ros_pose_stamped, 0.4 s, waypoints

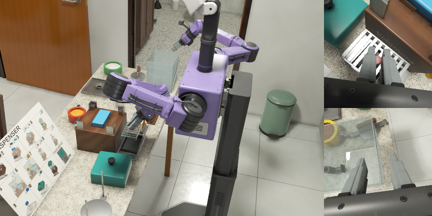R 294 -627 224, 67 -2 -74, -2 -100 0, 40. L 347 80 139, 54 35 -76, 54 -84 -1, 13. Base. Camera -56 1389 1206, 16 -80 -57, -97 -23 5
right_pose: {position: {x: 0.2945, y: -0.6268, z: 0.2240}, orientation: {x: 0.933, y: -0.010, z: 0.358, w: 0.005}}
right_gripper: {position: 0.0404}
left_pose: {position: {x: 0.3468, y: 0.0799, z: 0.1385}, orientation: {x: -0.901, y: -0.264, z: -0.330, w: 0.100}}
left_gripper: {position: 0.0130}
base: {forward: 0.0000, left: 0.0000, turn_left: 0.000}

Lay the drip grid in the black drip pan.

right_pose: {position: {x: 0.2946, y: -0.6265, z: 0.2241}, orientation: {x: 0.933, y: -0.010, z: 0.359, w: 0.004}}
left_pose: {position: {x: 0.3492, y: 0.0679, z: 0.0824}, orientation: {x: -0.905, y: -0.251, z: -0.331, w: 0.089}}
left_gripper: {position: 0.0000}
base: {forward: 0.0001, left: 0.0000, turn_left: 0.001}
